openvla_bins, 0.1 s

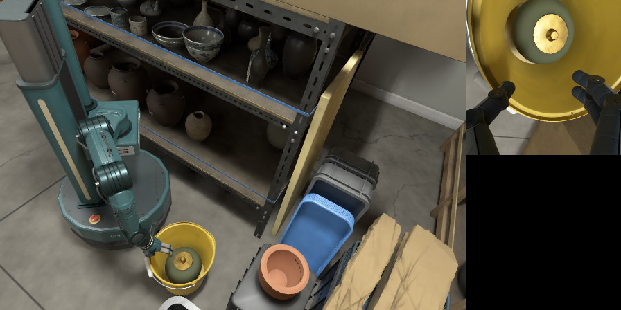R -289 398 1119, 22 59 77, 97 -12 -19, 60, tips 0 -37 122, 10 36 123, -10 37 123. Camera 1424, 11 -67 -73

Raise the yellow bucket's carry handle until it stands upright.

117 132 123 127 121 111 144 128 128 128 128 128 128 128 128 128
